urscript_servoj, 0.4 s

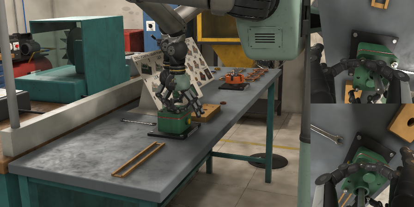R joints 92 26 -111 108 -71 -5 -41, 460 -106 95, 1 -1 -100, -85 -53 0, 7, tips 0 -14 129, 23 83 142, 0 11 130, -23 85 142. L joints 101 4 -120 112 -60 -1 19, 390 -7 95, 1 0 -100, 100 8 1, 7, tips 0 14 129, 23 -84 141, 0 -11 130, -23 -87 141. Torso joints 836. Base. Camera -187 1353 511, 43 -87 -25, -90 -43 -4
servoj([1.6079, 0.4541, -1.9287, 1.8892, -1.2418, -0.0860, -0.7099]) # right
rq_move(241) # right
set_thumb([0.000, -0.014, 0.129]) # right
set_index([0.023, 0.083, 0.142]) # right
set_middle([0.000, 0.011, 0.130]) # right
set_ring([-0.023, 0.085, 0.142]) # right
servoj([1.7553, 0.0739, -2.0887, 1.9496, -1.0401, -0.0165, 0.3384]) # left
rq_move(240) # left
set_thumb([0.000, 0.014, 0.129]) # left
set_index([0.023, -0.084, 0.141]) # left
set_middle([0.000, -0.011, 0.130]) # left
set_ring([-0.023, -0.087, 0.141]) # left
set_torso([0.836])
set_base([0.000, 0.000, 0.0000])

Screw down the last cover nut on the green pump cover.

servoj([1.6592, 0.4344, -1.9952, 1.8977, -1.1883, -0.0591, -1.2005]) # right
rq_move(233) # right
set_thumb([0.000, -0.016, 0.129]) # right
set_index([0.023, 0.087, 0.140]) # right
set_middle([0.000, 0.012, 0.130]) # right
set_ring([-0.023, 0.088, 0.140]) # right
servoj([1.7181, 0.0895, -2.0458, 1.9457, -1.0954, -0.0419, 0.8397]) # left
rq_move(233) # left
set_thumb([0.000, 0.016, 0.128]) # left
set_index([0.023, -0.088, 0.140]) # left
set_middle([0.000, -0.012, 0.130]) # left
set_ring([-0.023, -0.089, 0.139]) # left
set_torso([0.835])
